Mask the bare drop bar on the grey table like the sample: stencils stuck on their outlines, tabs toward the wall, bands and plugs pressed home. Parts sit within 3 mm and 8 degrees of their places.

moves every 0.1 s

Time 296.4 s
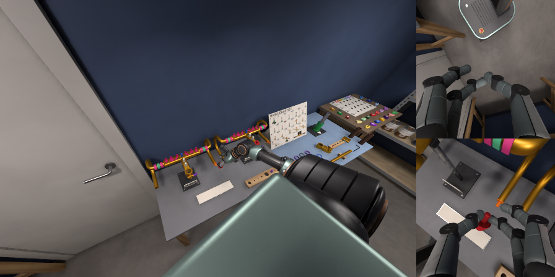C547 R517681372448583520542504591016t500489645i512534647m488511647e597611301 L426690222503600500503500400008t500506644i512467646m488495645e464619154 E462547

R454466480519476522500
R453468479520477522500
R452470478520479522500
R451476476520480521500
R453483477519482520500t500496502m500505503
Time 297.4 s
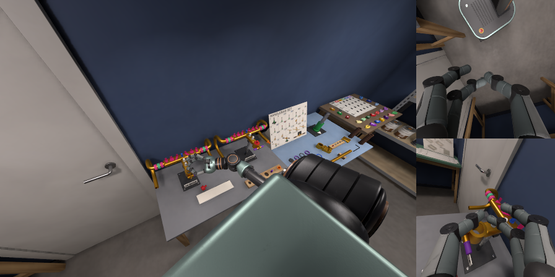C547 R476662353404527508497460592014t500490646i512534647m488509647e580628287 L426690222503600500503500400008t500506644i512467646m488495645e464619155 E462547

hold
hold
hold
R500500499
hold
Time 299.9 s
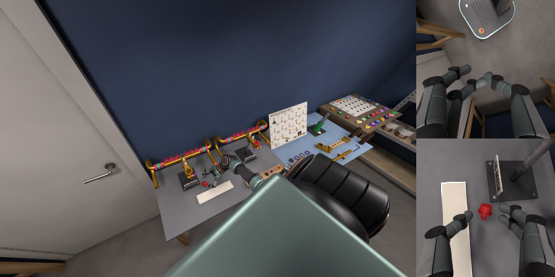C547 R500711356447584492463485592045t500468645i512531647m488531647e566631296 L426690222503600500503500400008t500506644i512467646m488495645e464619154 E462547

R496504499500501500500
R492510498500502500500
R490514498
R490515498500501500500
R492511498
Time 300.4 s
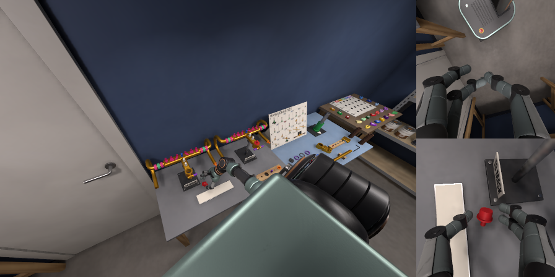C547 R496716355447584493465485593045t500468645i512531647m488531647e561632296 L426690222503600500503500400008t500506644i512467646m488495645e464619154 E462547

R496506498
R498503499
hold
hold
hold
Rt500509500i500508500m500493500
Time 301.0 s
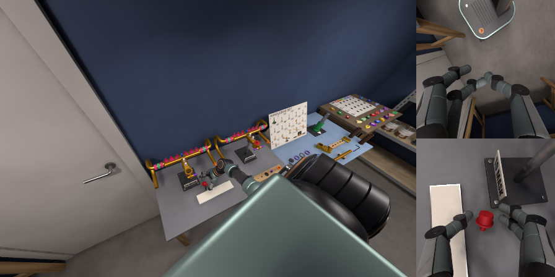C547 R494718355447584493465485593045t500469645i512531647m488531647e559632297 L426690222503600500503500400008t500506644i512467646m488495645e464619154 E462547

hold
Rt500509500i500507500m500493500
Rt500506500m500493500
Rt500504500m500493500
hold
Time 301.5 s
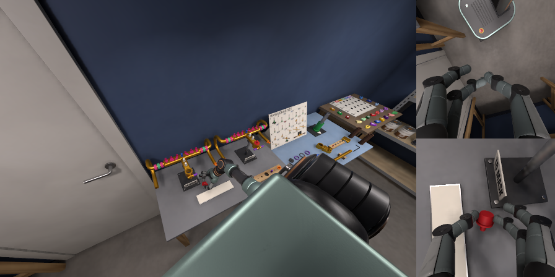C547 R494718355447584493465485593033t500480646i512539647m488521647e559632297 L426690222503600500503500400008t500506644i512467646m488495645e464619154 E462547

Rm500496500
Rt500503500m500494499
Rt500504499m500492498
Rt500505499m500491497
Rt500506498m500491497
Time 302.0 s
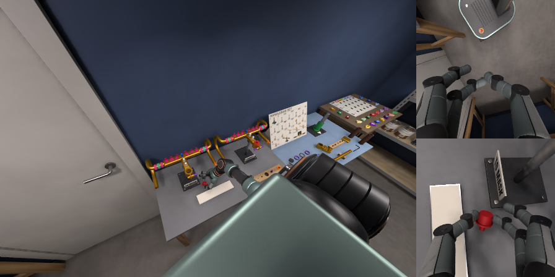C547 R494718355447584493465485593031t500480646i512539647m488519647e559632297 L426690222503600500503500400008t500506644i512467646m488495645e464619154 E462547

Rt500507498m500491497
Rt500507497m500491497
R501495500
R501490500
R501487499
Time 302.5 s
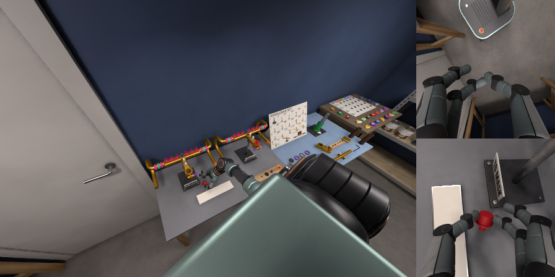C547 R495716355447584493465485593031t500481645i512539647m488519647e560632296 L426690222503600500503500400008t500506644i512467646m488495645e464619154 E462547

R502487499501499498500
R514489502508492487500
R525491506516485474500
R528495509517482465500
R524501510514483462500
